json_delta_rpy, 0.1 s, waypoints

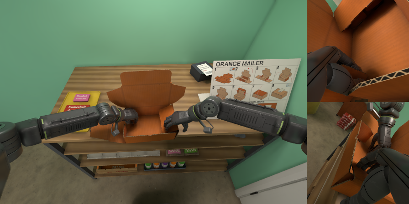R 443 -122 68, 2 7 -100, 17 98 7, 68, tips 13 1 105, 18 80 105, 4 84 105, -10 81 102, -23 75 92. L 523 80 15, 18 0 -98, -43 90 -8, 0, tips 11 -35 103, 17 -45 105, 3 -43 105, -11 -42 102, -23 -40 92. Base. Head -3 49. Camera 129 -4 631, 65 -3 -76, -5 -100 0

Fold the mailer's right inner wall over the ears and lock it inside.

{"right": {"position": {"x": 7.8, "y": -0.7, "z": -1.9}, "rotation": {"roll": -0.2, "pitch": 0.6, "yaw": 11.0}, "grip": 0.81, "thumb": {"thumb_x": 0.0, "thumb_y": 4.0, "thumb_z": 0.0}, "index": {"index_x": -0.2, "index_y": 1.0, "index_z": 0.4}, "middle": {"middle_x": -0.2, "middle_y": -1.7, "middle_z": 0.4}, "ring": {"ring_x": -0.1, "ring_y": -1.6, "ring_z": 0.1}, "little": {"little_x": 0.1, "little_y": -5.5, "little_z": 0.2}}, "left": {"position": {"x": -0.3, "y": 1.0, "z": -5.2}, "rotation": {"roll": 0.3, "pitch": 0.3, "yaw": -0.5}, "thumb": {"thumb_x": 1.3, "thumb_y": -27.0, "thumb_z": -15.0}, "index": {"index_x": -1.1, "index_y": 20.2, "index_z": -11.0}, "middle": {"middle_x": 0.9, "middle_y": 10.8, "middle_z": -6.1}, "ring": {"ring_x": 0.5, "ring_y": -0.1, "ring_z": -0.4}, "little": {"little_x": 0.1, "little_y": 0.2, "little_z": -0.1}}, "base": {"forward": 0.1, "left": 0.0, "turn_left": 0.0}, "head": {"pan": 0.4, "tilt": 0.0}}
